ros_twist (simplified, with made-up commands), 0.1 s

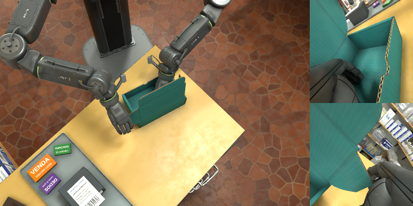R 608 -175 134, 5 0 -100, 99 15 5, 48, tips 13 9 104, 18 70 105, 3 70 105, -10 70 102, -23 72 92. L 527 -4 14, -4 -6 -100, -78 63 -1, 53, tips 13 -8 104, 18 -73 105, 4 -74 104, -11 -75 102, -23 -76 91. Base. Camera 940 -221 1184, -31 16 -94, 42 91 1

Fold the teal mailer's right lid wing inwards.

right_twist: {linear: {x: -0.082, y: -0.006, z: -0.010}, angular: {x: 0.00, y: 0.00, z: 0.00}}
right_gripper: {position: 0.048}
right_thumb: {thumb_x: 0.000, thumb_y: 0.000, thumb_z: 0.000}
right_index: {index_x: 0.000, index_y: 0.000, index_z: 0.000}
right_middle: {middle_x: 0.000, middle_y: 0.000, middle_z: 0.000}
right_ring: {ring_x: 0.000, ring_y: 0.000, ring_z: 0.000}
right_little: {little_x: 0.000, little_y: 0.000, little_z: 0.000}
left_twist: {linear: {x: 0.000, y: 0.000, z: 0.000}, angular: {x: 0.00, y: 0.00, z: 0.00}}
left_gripper: {position: 0.055}
left_thumb: {thumb_x: 0.000, thumb_y: 0.000, thumb_z: 0.000}
left_index: {index_x: 0.000, index_y: 0.000, index_z: 0.000}
left_middle: {middle_x: 0.000, middle_y: 0.000, middle_z: 0.000}
left_ring: {ring_x: 0.000, ring_y: 0.000, ring_z: 0.000}
left_little: {little_x: 0.000, little_y: 0.000, little_z: 0.000}
cmd_vel: {linear: {x: 0.000, y: 0.000}, angular: {z: 0.00}}
